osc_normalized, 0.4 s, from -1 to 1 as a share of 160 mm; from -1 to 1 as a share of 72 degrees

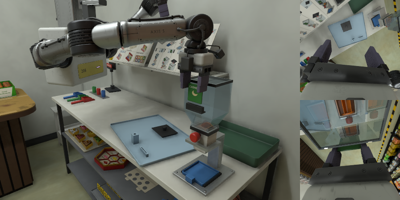R 683 -258 383, 0 0 -100, 89 -46 0, 55. L 463 90 621, 24 9 -97, 34 -94 0, 93. Base. Camera 799 -892 545, -37 88 -31, 92 38 -1

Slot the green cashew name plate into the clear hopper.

[0.014, 0.008, -0.071, 0.000, 0.000, 0.000, -0.01, 0.000, 0.000, 0.000, 0.000, 0.000, 0.000, -0.99, 0.000, 0.000, 0.000]
